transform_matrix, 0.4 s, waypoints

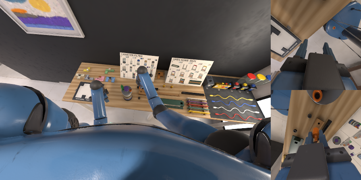R 526 12 198, 0 0 -100, 79 61 0, 24. L 362 306 201, 0 0 -100, -78 -62 0, 56. Base. Camera 93 8 947, 46 6 -89, 13 -99 0
right matrix: -0.610 0.793 0.000 0.526 0.793 0.610 -0.004 0.012 -0.003 -0.003 -1.000 0.198; gripper: 0.024
left matrix: 0.621 -0.784 -0.001 0.362 -0.784 -0.621 -0.001 0.306 0.000 0.002 -1.000 0.201; gripper: 0.056
base: 0.000 0.000 0.000

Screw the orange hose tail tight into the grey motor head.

right matrix: -0.996 0.092 0.001 0.501 0.092 0.996 -0.004 0.067 -0.001 -0.004 -1.000 0.232; gripper: 0.020
